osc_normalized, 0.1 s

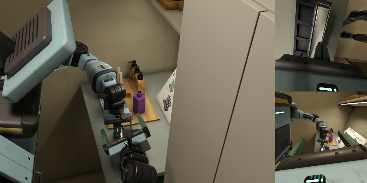R 370 -91 409, -8 99 -7, 94 10 33, 110. L 387 188 87, 1 -21 -98, -100 -3 0, 2. Base. Camera 282 -795 1081, 15 78 -60, 98 -17 2

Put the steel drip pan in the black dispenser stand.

[0.000, 0.000, 0.000, 0.000, 0.000, 0.000, -1.00, -0.008, -0.014, -0.047, 0.000, 0.000, 0.000, 1.00, 0.000, 0.000, 0.000]
